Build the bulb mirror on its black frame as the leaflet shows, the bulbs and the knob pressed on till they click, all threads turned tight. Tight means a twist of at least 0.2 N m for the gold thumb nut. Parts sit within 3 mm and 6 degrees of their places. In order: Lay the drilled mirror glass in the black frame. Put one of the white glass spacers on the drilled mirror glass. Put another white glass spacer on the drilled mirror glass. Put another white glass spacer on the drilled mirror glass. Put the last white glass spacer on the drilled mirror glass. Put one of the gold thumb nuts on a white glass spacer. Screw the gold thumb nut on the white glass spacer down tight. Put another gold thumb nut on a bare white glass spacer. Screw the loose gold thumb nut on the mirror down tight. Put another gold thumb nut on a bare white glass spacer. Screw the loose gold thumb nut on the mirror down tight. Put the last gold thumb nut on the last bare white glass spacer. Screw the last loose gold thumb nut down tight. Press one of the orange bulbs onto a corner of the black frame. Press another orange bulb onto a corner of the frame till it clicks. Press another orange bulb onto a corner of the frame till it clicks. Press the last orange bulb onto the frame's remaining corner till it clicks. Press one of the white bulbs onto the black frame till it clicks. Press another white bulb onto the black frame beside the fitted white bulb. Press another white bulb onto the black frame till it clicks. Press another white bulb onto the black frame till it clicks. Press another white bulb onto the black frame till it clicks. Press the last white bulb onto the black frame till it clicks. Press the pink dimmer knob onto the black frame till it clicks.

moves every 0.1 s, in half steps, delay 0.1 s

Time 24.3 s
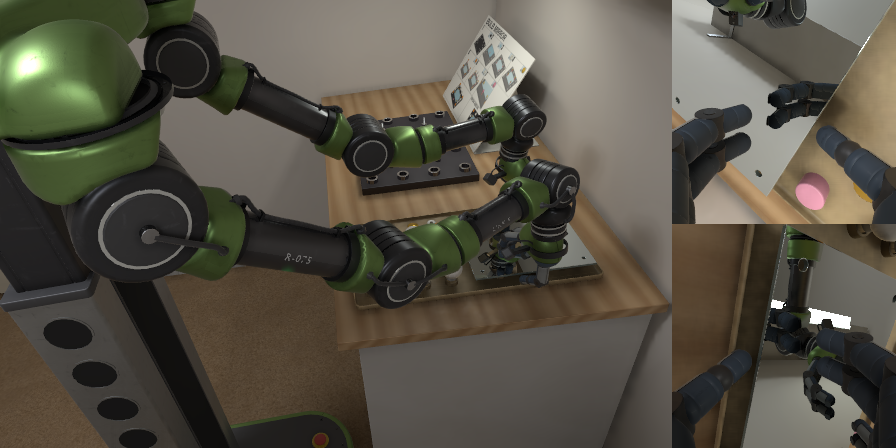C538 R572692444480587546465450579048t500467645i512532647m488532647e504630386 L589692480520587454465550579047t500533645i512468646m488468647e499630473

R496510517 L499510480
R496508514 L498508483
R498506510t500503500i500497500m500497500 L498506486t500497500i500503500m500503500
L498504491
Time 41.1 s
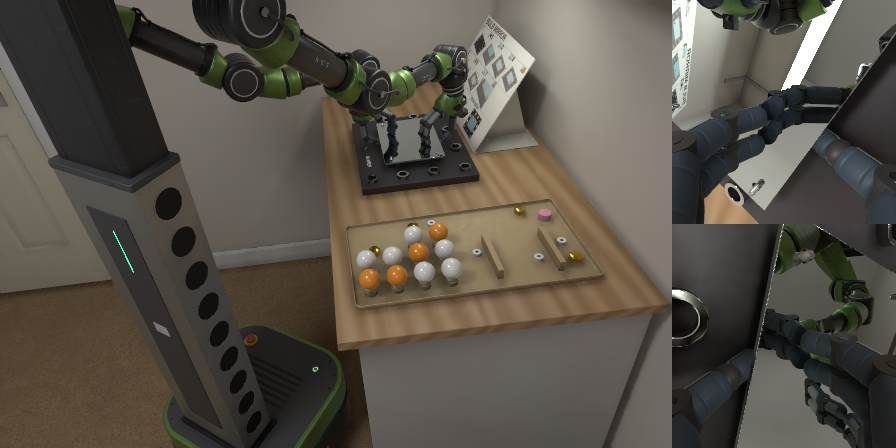C538 R549690579453586480421449466031t500474645i512521645m488522646e501621522 L516690596546587520421550466031t500526645i512478646m488477646e425618557

R500494498t500497500i500506501m500506501 L490494500t500506500i500495500
R504494499t500496500i500506501m500506501 L486496499t500504500
R506496499t500495500i500506501 L486498497
R506496499i500504501m500503500 L486498497
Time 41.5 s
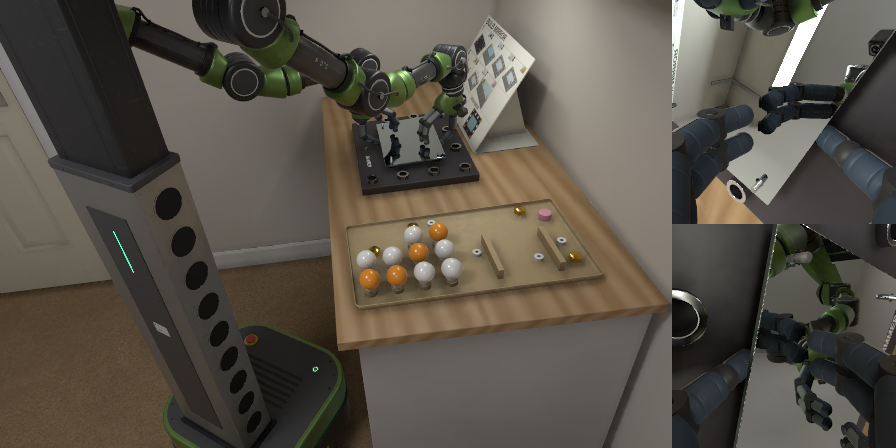C538 R549690579453586480421449465041t500470645i512527646m488528647e501621522 L515689596545587520420550465046t500533645i512470647m488470647e424619557

R508496500t500496500 L486498497
R511496498 L484498499
R511490498t500497501 L484490499t500500501
R511482498 L484482499
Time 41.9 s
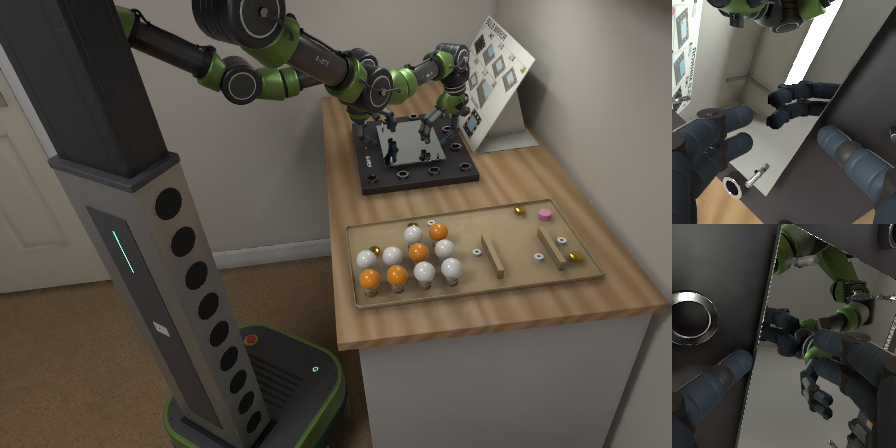C538 R551689579454586480421450465046t500467645i512530646m488530646e502620522 L514689596545587520420549465047t500534645i512469647m488470647e423621557

R508468500t500499501 L484468499t500498500
R508456500t500502500 L486458499
R506446499t500503500 L488446500
R504442499 L490442498
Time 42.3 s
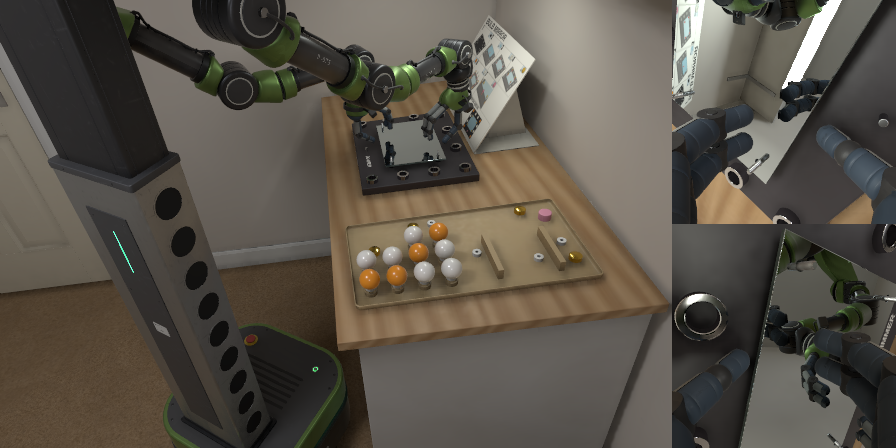C538 R553686579454586480421450465047t500466646i512530646m488530646e504618523 L512686596545587520420549465046t500533646i512469647m488470647e421623556

R502448498 L492450498
R500460498 L494462499
R498474498 L496476499
hold
